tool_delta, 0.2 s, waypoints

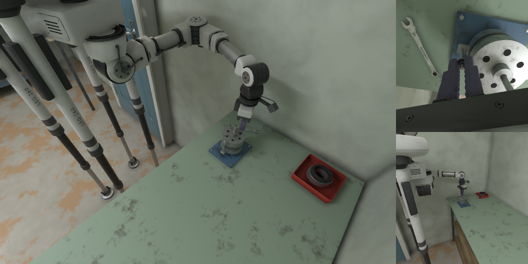R 184 518 510, 2 100 0, -37 1 -93, 9. Base. Camera 624, 1 74 68, 100 -1 0

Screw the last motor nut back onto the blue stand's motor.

R500499500500501604497 B500500500
